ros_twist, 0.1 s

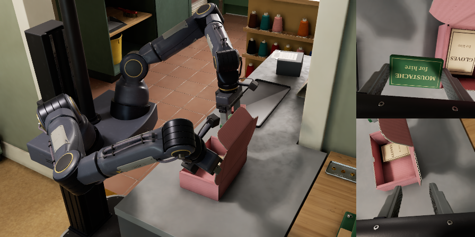R 598 -172 195, -1 61 -79, 98 -15 -12, 45. L 503 161 114, 11 1 -99, 2 -100 -1, 83. Base. Camera 1002 -901 888, -47 69 -55, 84 54 -4

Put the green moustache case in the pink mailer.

right_twist: {linear: {x: 0.000, y: 0.000, z: 0.000}, angular: {x: 0.00, y: 0.00, z: 0.00}}
right_gripper: {position: 0.045}
left_twist: {linear: {x: 0.016, y: -0.275, z: -0.039}, angular: {x: 0.00, y: 0.00, z: 0.00}}
left_gripper: {position: 0.077}
cmd_vel: {linear: {x: 0.000, y: 0.000}, angular: {z: 0.00}}
